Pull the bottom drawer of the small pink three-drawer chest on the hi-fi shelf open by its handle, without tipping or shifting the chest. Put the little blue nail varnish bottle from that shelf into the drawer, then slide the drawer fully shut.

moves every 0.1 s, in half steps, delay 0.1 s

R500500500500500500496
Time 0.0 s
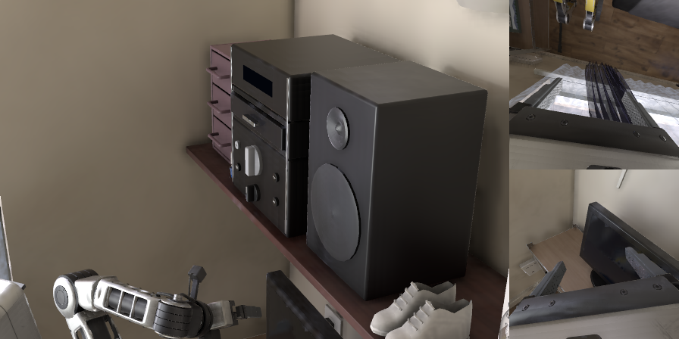C522 R489712562546550573587458474110e410700568 L309702555500600500408500461110e315681492

R494496511498500495500
R486490529493498489492
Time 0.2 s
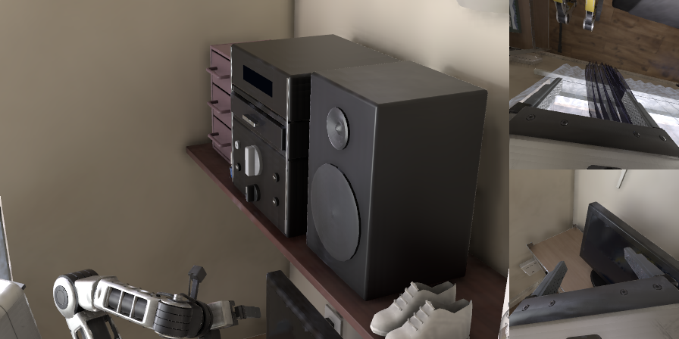C522 R488712563547549573586456474106e409701569 L309702555500600500408500461110e315681492

R476482551490498481500
R468476567488498475492
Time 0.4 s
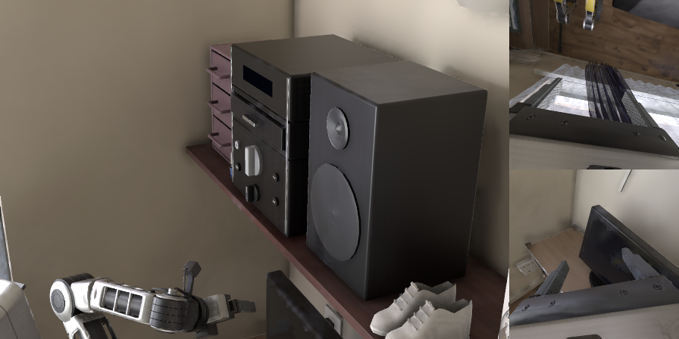C522 R486710568550549572583450477098e405707571 L309702555500600500408500461110e315681492

R462470578485498471500e460588535
R459468581483498469492e482594545
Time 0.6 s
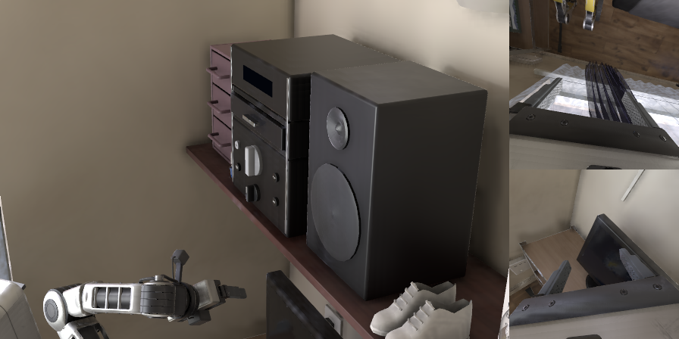C522 R483708574553548570579443479090e403712573 L309702555500600500408500461110e315681492

R458466583483498469500e489586537
R460464585483496469492e485572520
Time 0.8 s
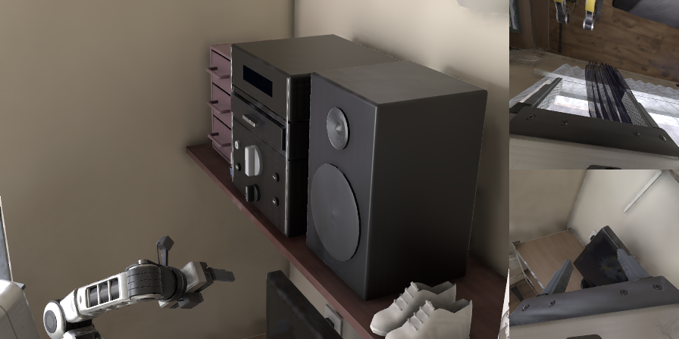C522 R477703585560545566570430485082e400726579 L309702555500600500408500461110e315681492

R458462585483496469500e486558510
R456460584483496469492e504552518
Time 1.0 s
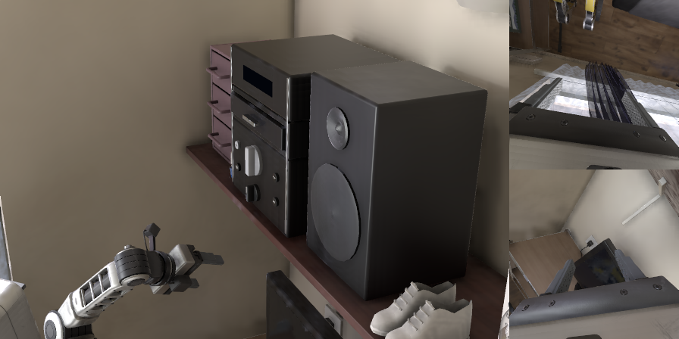C522 R473699594564542564561421491074e398733580 L309702555500600500408500461110e315681492

R456460584483496469500e515544522
R458460583483498469493e517532519
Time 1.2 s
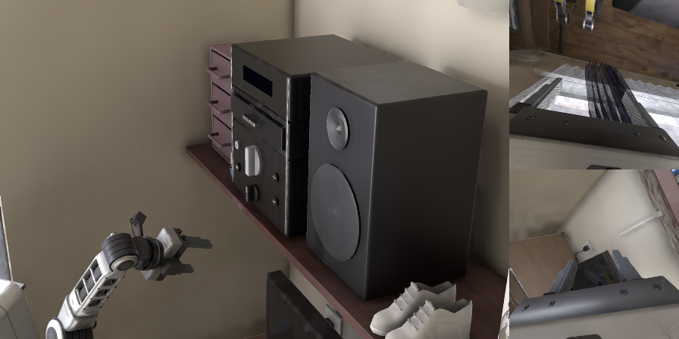C522 R469696601567539563554416495066e399736582 L309702555500600500408500461110e315681492

R456458582485498469500
R454456583485496471494
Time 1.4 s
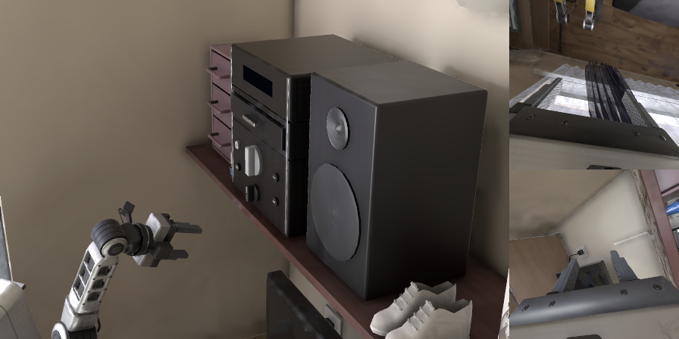C522 R464692610571535561544410501059e401739584 L309702555500600500408500461110e315681492

R455458580485496471500
R460460573486496474497
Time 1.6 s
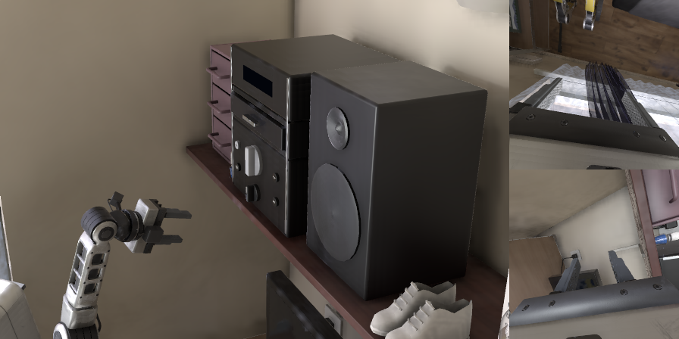C522 R458686621575530559531405509053e402740584 L309702555500600500408500461110e315681492

R467468558490498480500
R477478541495498485500
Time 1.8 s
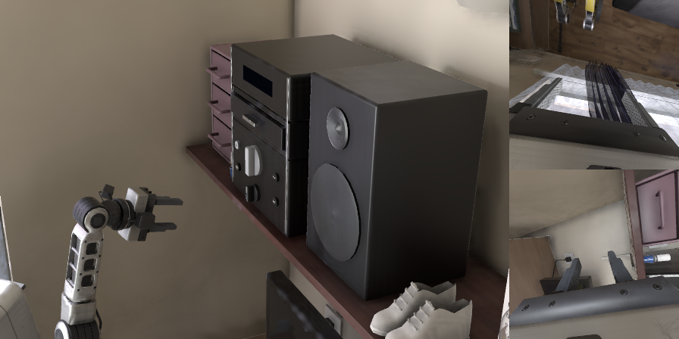C522 R455683627576527559525404513050e402739585 L309702555500600500408500461110e315681492

R488488523497498490500
R495494509
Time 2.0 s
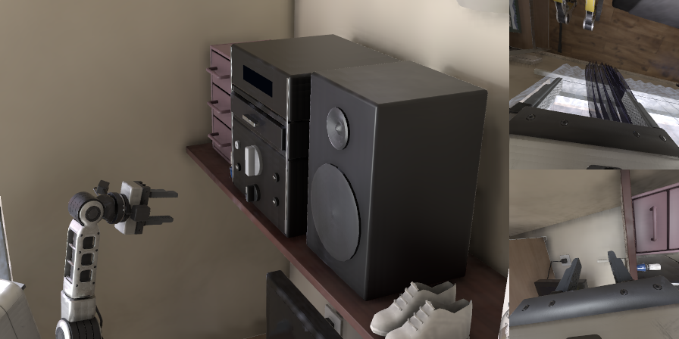C522 R453681631577525558520403514050e403738585 L309702555500600500408500461110e315681492

hold
hold
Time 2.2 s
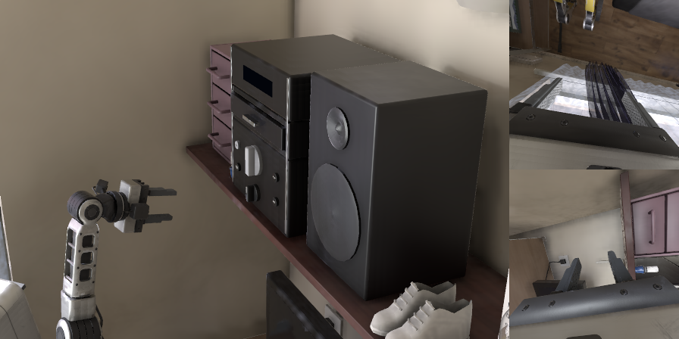C522 R452680631577524558519403515050e403738585 L309702555500600500408500461110e315681492

hold
R500498500 L500496500
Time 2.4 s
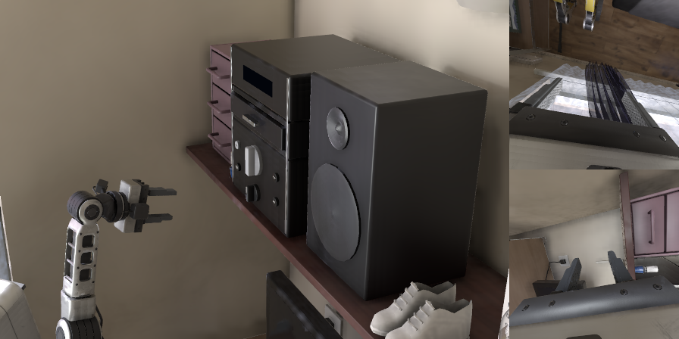C522 R452680631577524559519403515050e403738585 L309702555500600500408500461110e315681492

R500488500e503488503 L500488500e500486500
R500474500e503474503 L500474500e499472497
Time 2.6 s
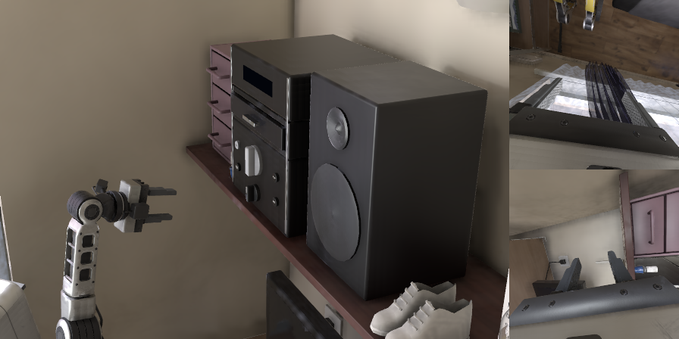C522 R452679631577524559519403515050e403736585 L309700555500600500408500461110e315681492

R501462498e500462500 L500462500e498460499
R500454500e500452500 L500454500e501458503
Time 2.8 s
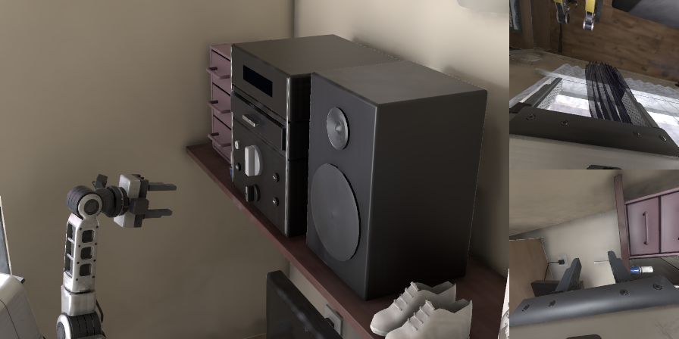C522 R452675631577524559519403515050e403732585 L309696555500600500408500461110e315676492

R500448500e503446499 L500448500e509456505
R500452500e503452499 L500452500e508456503
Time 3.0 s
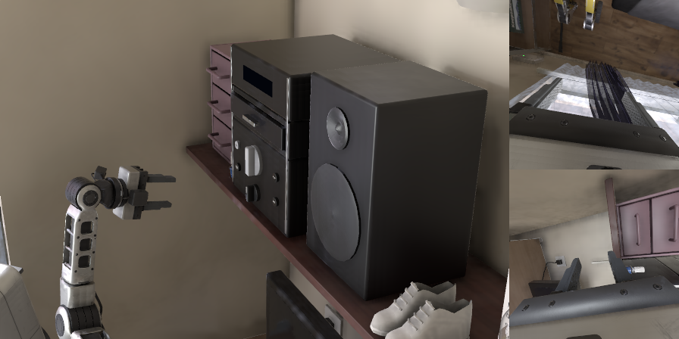C522 R452669631577524559519403515050e403727585 L309691555500600500408500461110e315672493

R500454500e500454500 L500454500e504458499
R500458500e500458500 L500458500e500456500
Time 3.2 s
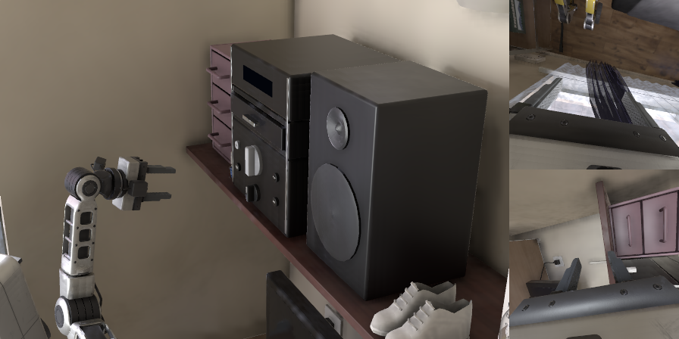C522 R452664631577524559519403515050e404721585 L309686555500600500408500461110e316667493

R500458500e500458500 L500458500e500458500
R500460500e500460500 L500458500e500458500
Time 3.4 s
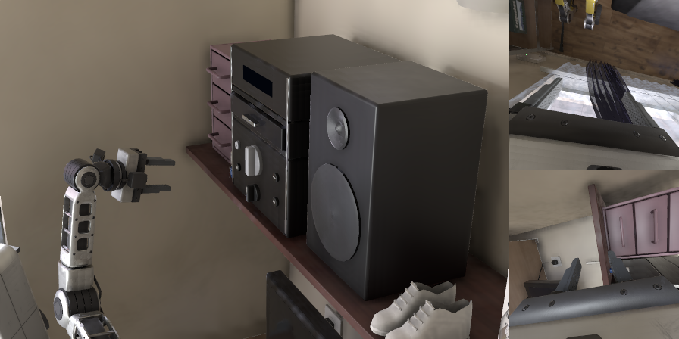C522 R452660631577524559519403515050e404717585 L309681555500600500408500461110e316662493

R500460500e500460500 L500458500e498458499
R500458500e500458500 L500458500e500458500
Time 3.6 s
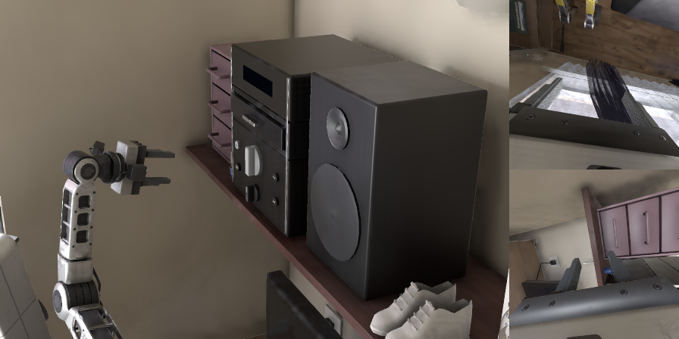C522 R452655631577524559519403515050e404712585 L309676555500600500408500461110e316657493

R500456500e500456500 L500458500e500458500
R500456500e500456500 L500456500e500458500
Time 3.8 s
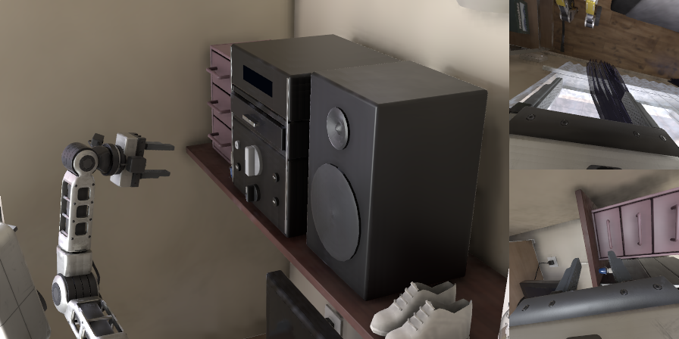C522 R452650631577524559519403515050e404708585 L309672555500600500408500461110e316653493

R500458500e500456500 L500456500e500456500
R500460500e500460500 L500460500e494458500
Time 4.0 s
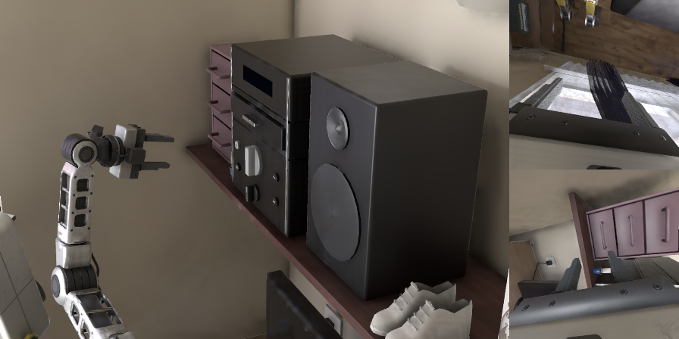C522 R452646631577524559519403515050e404703585 L309667555500600500408500461110e316648493

R500468500e497468501 L500468500e491460495
R500480500e497480501 L500480500e494470494
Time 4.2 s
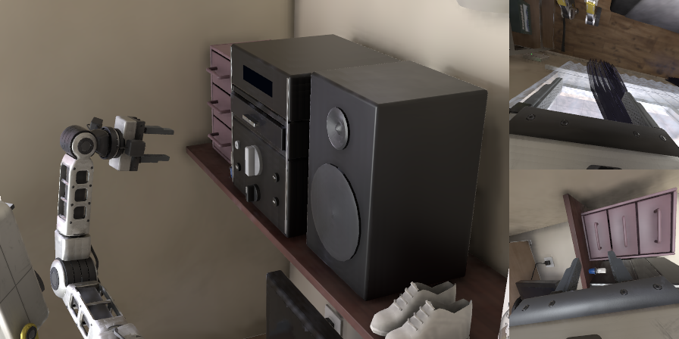C522 R452642631577524559519403515050e403699585 L309663555500600500408500461110e315643493

R500492500 Le499486497
hold
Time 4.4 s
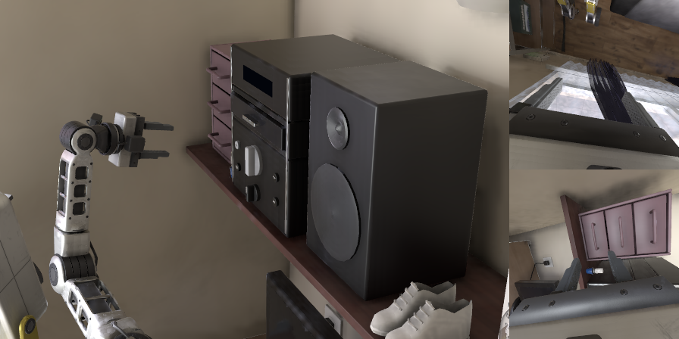C522 R452641631577524559519403515050e403698585 L309662555500600500408500461110e314642492

hold
hold
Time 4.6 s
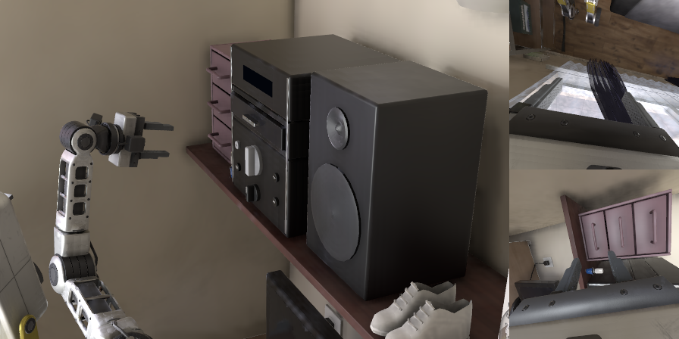C522 R452641631577524559519403515050e403698585 L309662555500600500408500461110e315642492

R502498501500500500495
R514502513499500504500
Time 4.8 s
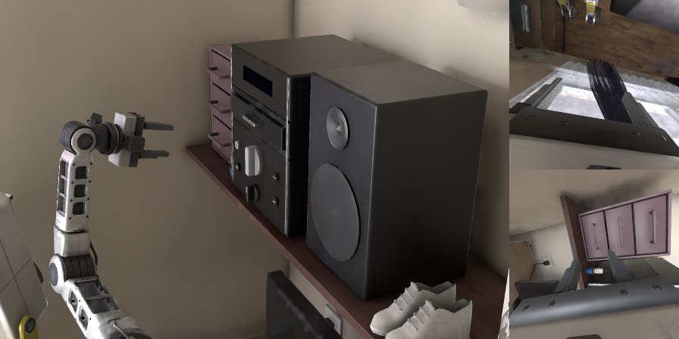C522 R452641631577524559519403515049e403698585 L309662555500600500408500461110e315642492

R531508528499500508487
R551514541500502513500
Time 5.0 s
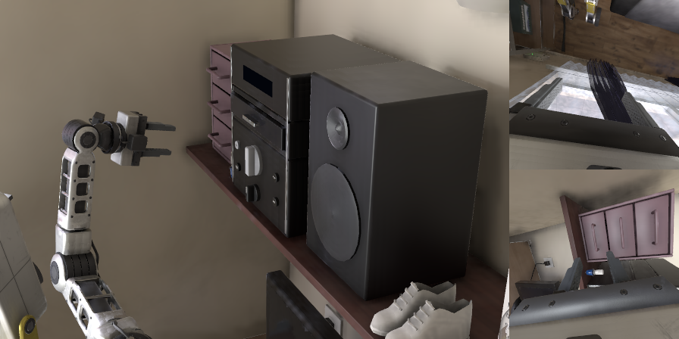C522 R455642634577527558522404515036e405697586 L309662555500600500408500461110e315642492

R562516552499502515492
R564516554499500515500
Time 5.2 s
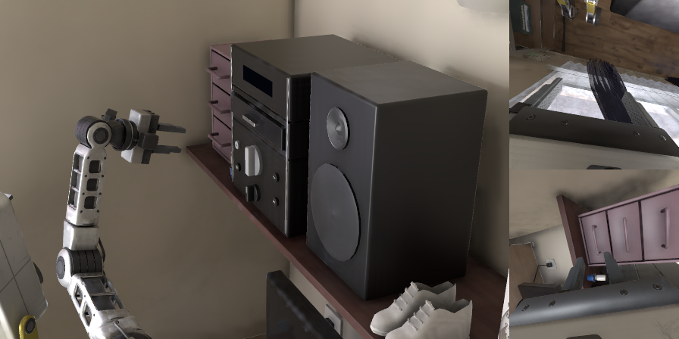C522 R460643638576530558526405515028e407696587 L309662555500600500408500461110e315642492

R559516550500500513500
R549514542500500511500
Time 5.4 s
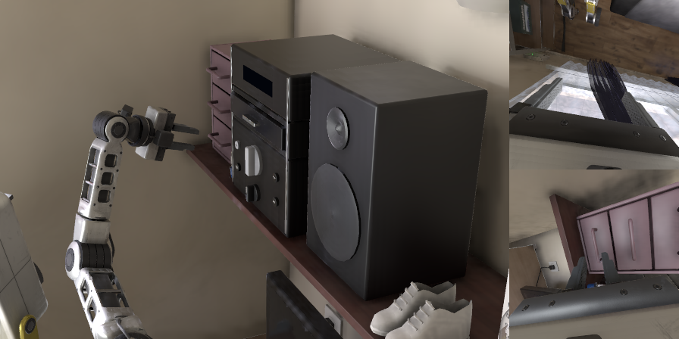C522 R469645645574535557532407516028e414692589 L309662555500600500408500461110e315642492

R539512533499500508496
R533512526
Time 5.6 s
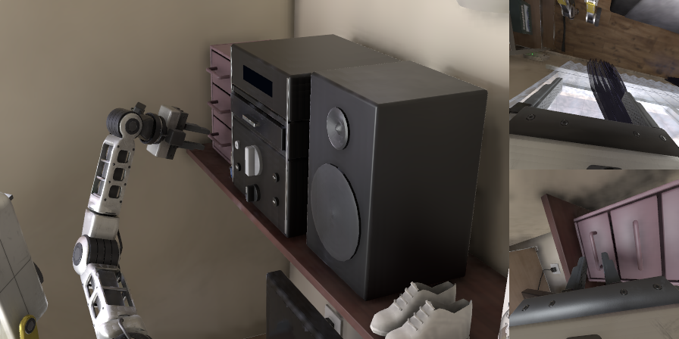C522 R472646648573537557535408516024e415691590 L309662555500600500408500461110e315642492

R526510522
R519510517
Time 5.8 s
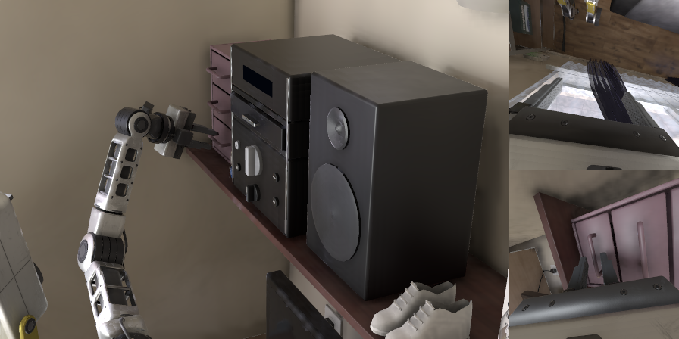C522 R476648652573538557536408516024e419691591 L309662555500600500408500461110e315642492

R515508512
R509504505
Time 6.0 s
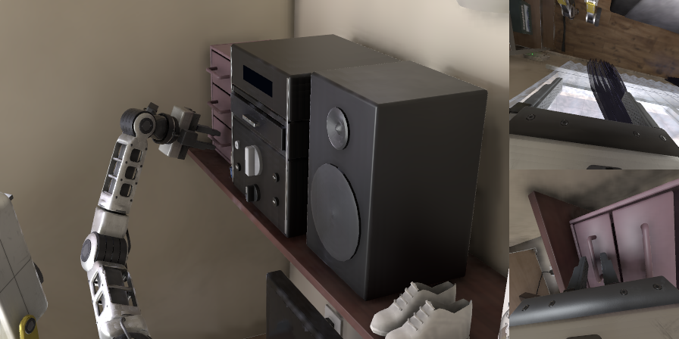C522 R478649653573538557536408516024e420691591 L309662555500600500408500461110e315642492

hold
hold
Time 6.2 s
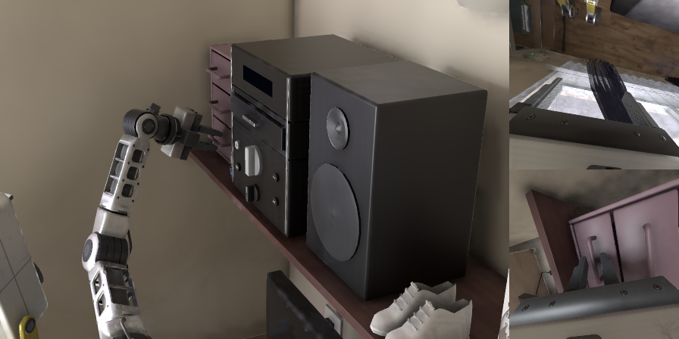C522 R478649653573538557536408516024e420691592 L309662555500600500408500461110e315642492

R500500500502500501476
hold
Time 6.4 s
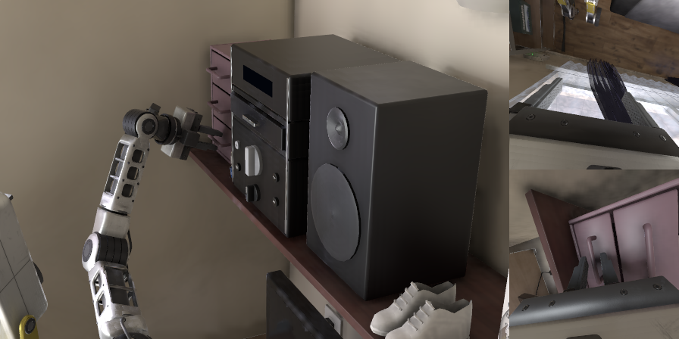C522 R478649653573538557536408516024e420691592 L309662555500600500408500461110e315642492

R500500500500500500500
hold
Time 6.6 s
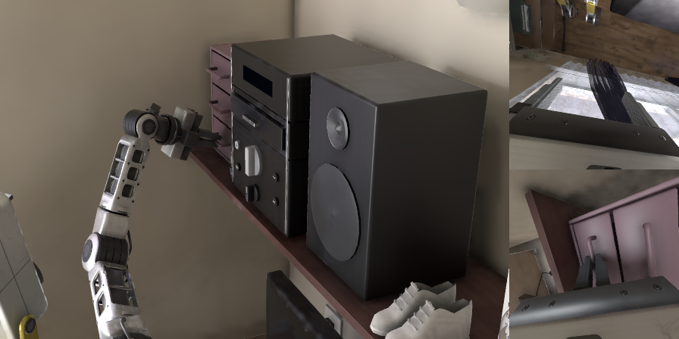C522 R478649653573538557536408515007e420691592 L309662555500600500408500461110e315642492

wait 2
R483498494
R467498486
R446498479
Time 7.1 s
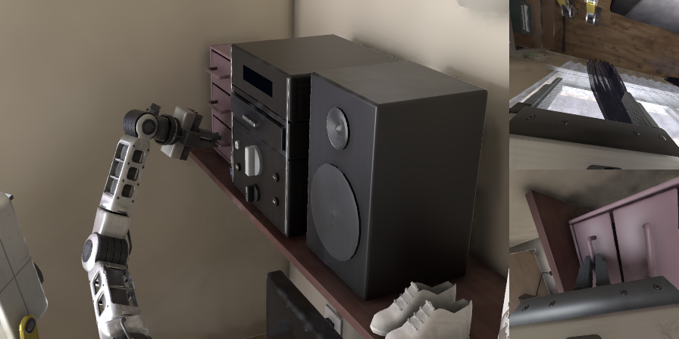C522 R477649653573538557536408515007e418692591 L310662555500600500408500461110e315642492

R435498473e469514491
R433498474
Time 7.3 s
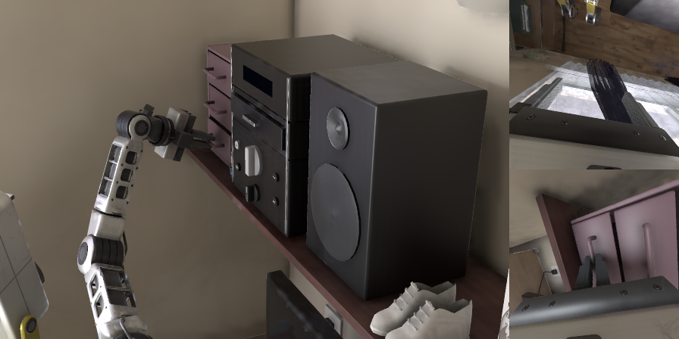C522 R471649650573538557536408515007e415693590 L309662555500600500408500461110e315642492

R437498474
R439498474
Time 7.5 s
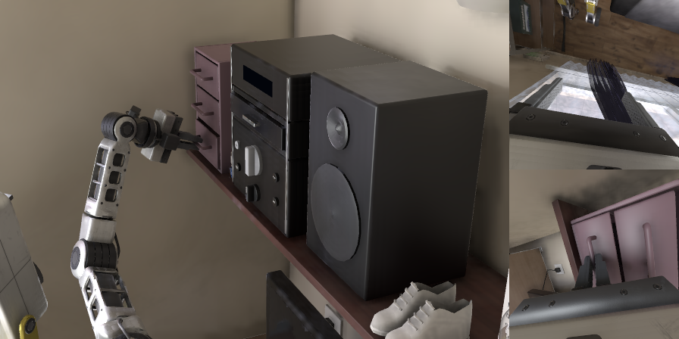C522 R464649648573538557536408515007e411694589 L309662555500600500408500461110e315642492

R443498476
R455498482
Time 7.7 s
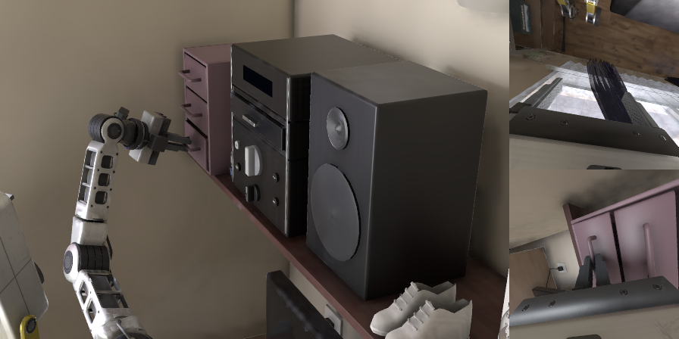C522 R460649645573538557536408515007e409695588 L309662555500600500408500461110e315642492

R472498488
R487498493
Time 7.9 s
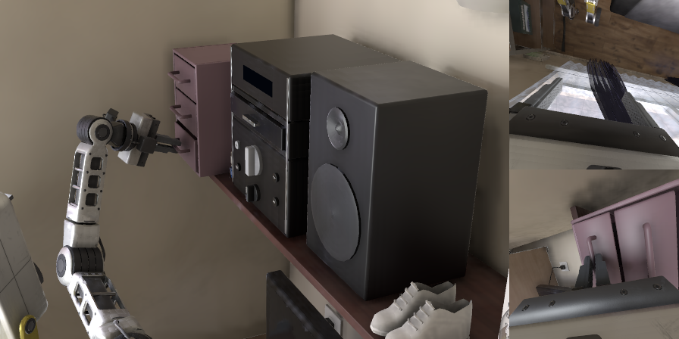C522 R454649643573538557536408515007e406695586 L309662555500600500408500461110e315642492

R493498495500500500521
L498500499
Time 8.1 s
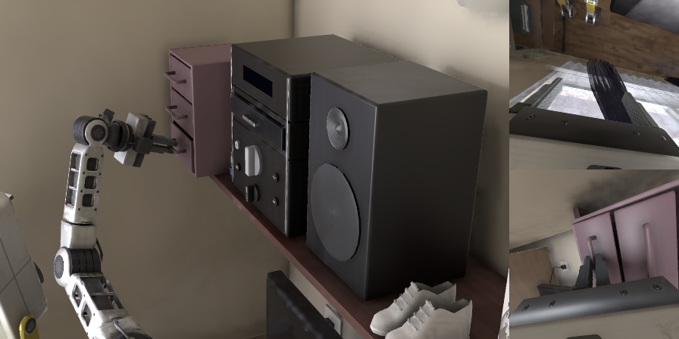C522 R453649643573538557536408515007e406695586 L309662555500600500408500461110e315642492

hold
hold
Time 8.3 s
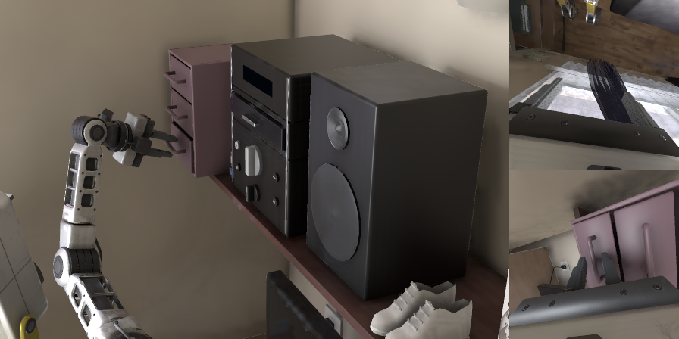C522 R453649642573538557536408515028e405695586 L309662555500600500408500461110e315642492

hold
hold
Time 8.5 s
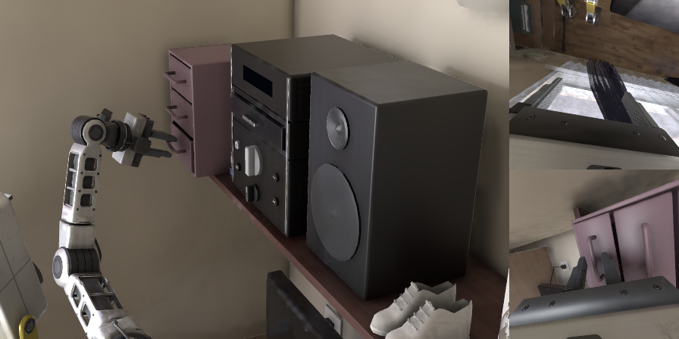C522 R453649642573538557536408515028e405695586 L309662555500600500408500461110e315642492

hold
R500502500
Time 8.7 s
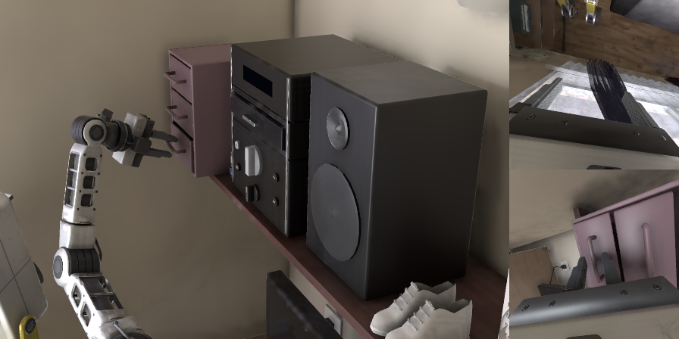C522 R453649642573538557536408515028e405695586 L309662555500600500408500461110e315642492

R502504501500500500472
hold
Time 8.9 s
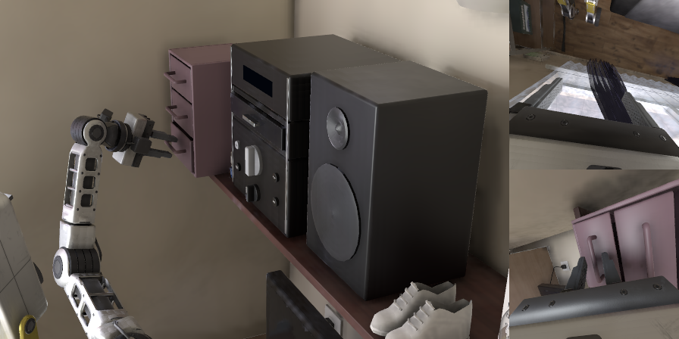C522 R453649642573538557536408515026e405695586 L309662555500600500408500461110e315642492

hold
hold
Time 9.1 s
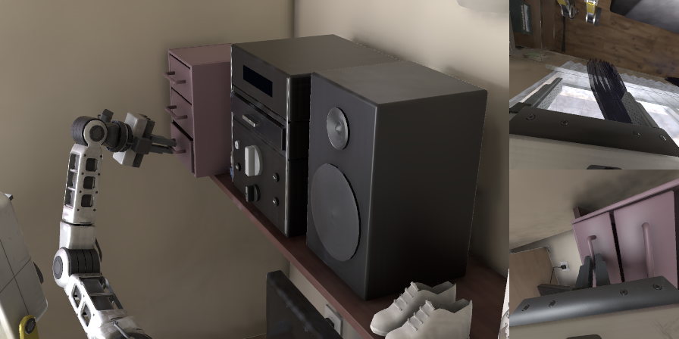C522 R453649642573538557536408515007e405696586 L309662555500600500408500461110e315642492

R501502503
R514502507
R531504515
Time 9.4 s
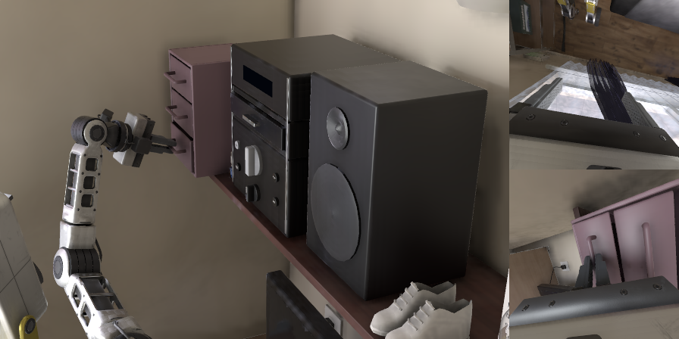C522 R453649642573538557536408515007e406696586 L309662555500600500408500461110e315642492

R546504520
R553504523
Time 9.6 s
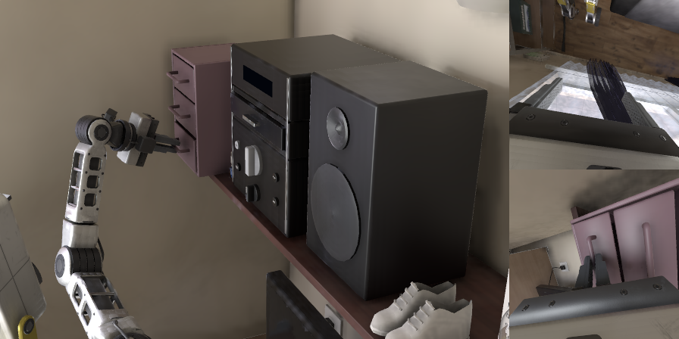C522 R456649644573538557536408515007e407695587 L309662555500600500408500461110e315642492

R556504522
R555504524
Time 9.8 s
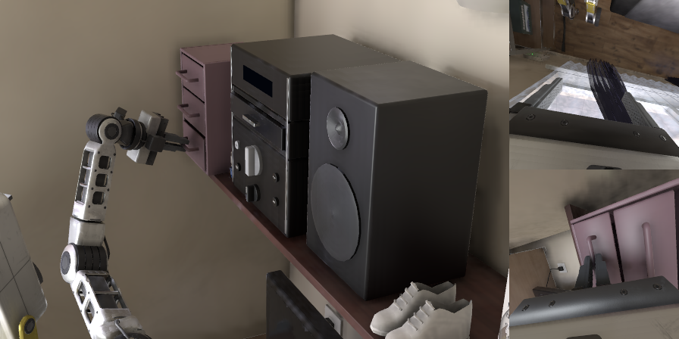C522 R461649646573538558536408515007e409695588 L309662555500600500408500461110e315642492

R553504523
R553504523
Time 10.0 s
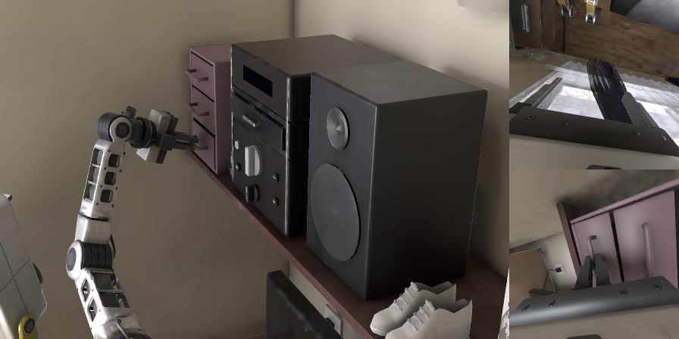C522 R467649648573538557536408515007e412694589 L309662555500600500408500461110e315642492

R550504520
R547504518
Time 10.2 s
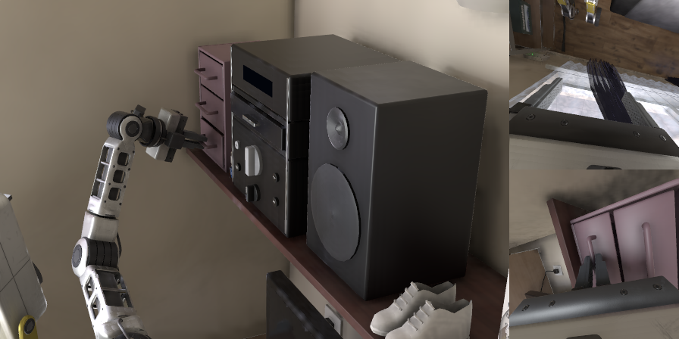C522 R472649651573538558536408515007e416692591 L309662555500600500408500461110e315642492

R535504514
R526504511
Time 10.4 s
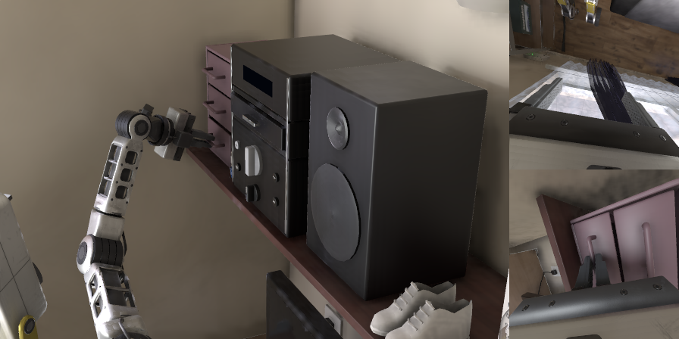C522 R475649652573538558536408515007e418692591 L309662555500600500408500461110e315642492

R516504508
hold
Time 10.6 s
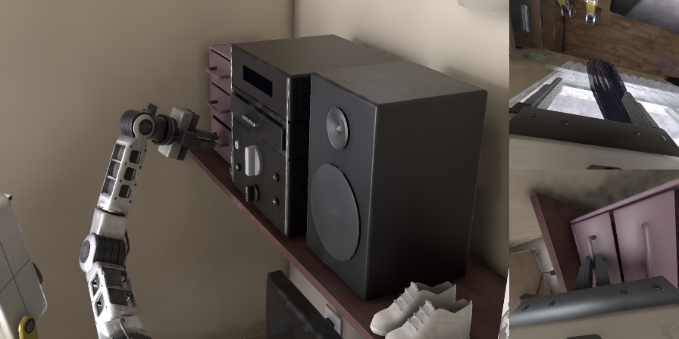C522 R477649653573538557536408515007e419691591 L309662555500600500408500461110e315642492

hold
R506506502
R506508502
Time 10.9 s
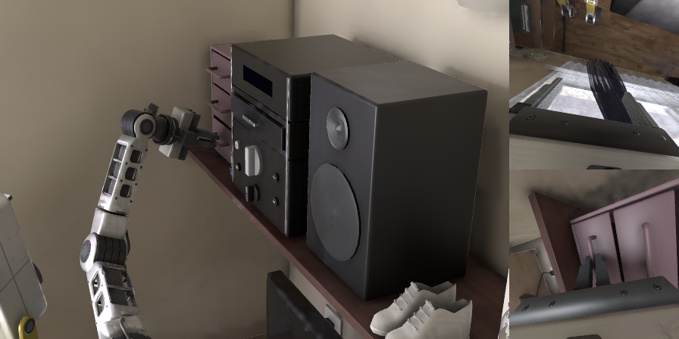C522 R477649653573538557536408515007e419691591 L309662555500600500408500461110e315642492

R502510501
R500510500
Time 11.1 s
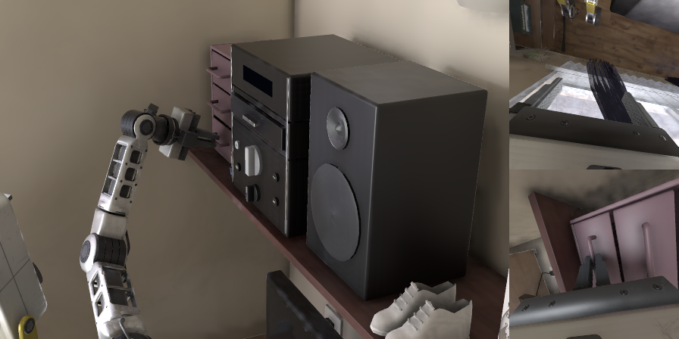C522 R477649653573537558535408515007e419692591 L309662555500600500408500461110e315642492

R494510498
R491510497
